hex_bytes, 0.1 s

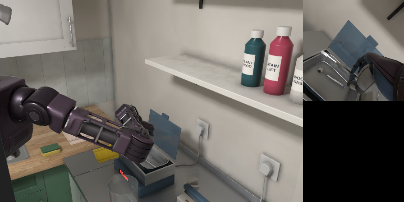R -28 628 1100, 7 99 7, 79 -10 61, 0, tips 14 27 90, 17 43 91, 6 36 57, -8 35 50, -18 34 46. Camera 839, 0 37 93, 100 0 0

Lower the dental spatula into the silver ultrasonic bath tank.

7FC7FC88884B7E8855FFF80880E7F98008008008008087F07FF80D7F3800800800
